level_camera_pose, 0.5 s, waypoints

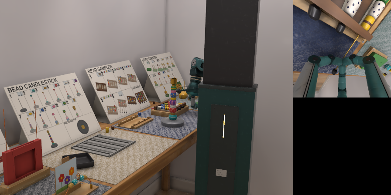R 283 527 2042, 15 95 29, 46 -33 82, 0, tips 0 -9 136, 7 4 137, -8 4 137. Base. Camera 560, 0 23 97, 100 -1 0
R571632760515595529546467582000t500500500i500500500m500500500 B500500500

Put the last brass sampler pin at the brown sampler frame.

R568632762515595529546467582000t500507496i492495493m509495493
